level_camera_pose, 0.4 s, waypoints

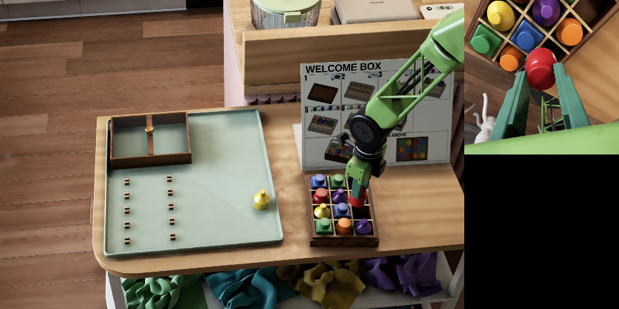R 318 1316 1130, -1 100 0, 59 0 81, 30. Base. Camera 1436, 0 72 69, 100 0 0
R580829533499600500559500581030 B500500500

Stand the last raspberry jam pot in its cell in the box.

R584831533500600500559500581001
